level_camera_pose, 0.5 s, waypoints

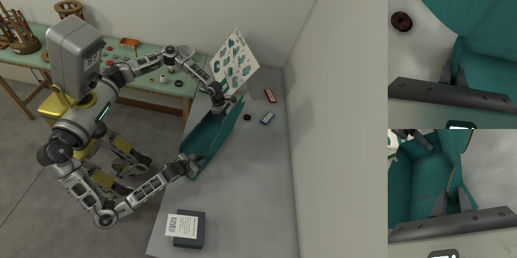R 98 883 511, 66 42 62, 69 -2 -73, 27. L 237 867 738, 41 87 -28, -56 0 -83, 9. Base. Camera 907, 6 79 61, 100 -7 0
R524721378566542562569498427027 L559717435541587472444500417009 B500500500

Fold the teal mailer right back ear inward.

R537720392562543565575491434027 L559717434542587472445500417005
